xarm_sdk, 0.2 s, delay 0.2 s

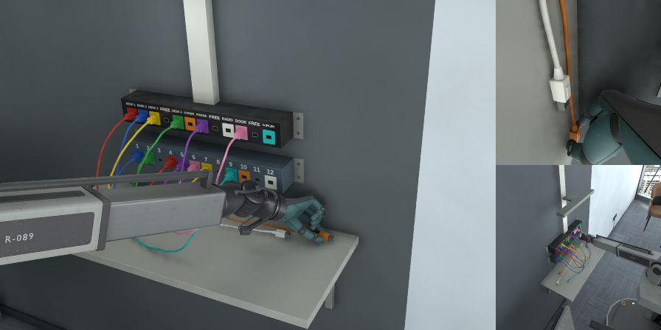R 843 -353 12, 10 -76 -64, 99 13 -1, 4, tips 14 32 122, 15 66 123, 7 37 87, -9 31 78, -18 33 70. Base. Camera -254 -810 820, 76 45 -46, 49 -87 -5
arm.set_servo_cartesian([842.5, -352.8, 11.9, -179.5, 49.9, 97.7])
arm.set_gripper_position(40)
arm.move_thumb(14.2, 31.7, 122.1)
arm.move_index(15.3, 65.7, 122.7)
arm.move_middle(6.6, 36.5, 86.8)
arm.move_ring(-8.6, 31.3, 78.1)
arm.move_little(-18.1, 32.6, 69.8)
base.move(0.0, 0.0, 0.0)

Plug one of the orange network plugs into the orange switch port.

arm.set_servo_cartesian([842.6, -352.8, 11.7, -179.6, 49.9, 97.7])
arm.set_gripper_position(1)
arm.move_thumb(15.3, 38.1, 122.2)
arm.move_index(16.0, 62.1, 122.4)
arm.move_middle(6.4, 36.3, 86.3)
arm.move_ring(-8.5, 31.0, 77.2)
arm.move_little(-17.9, 32.6, 69.5)
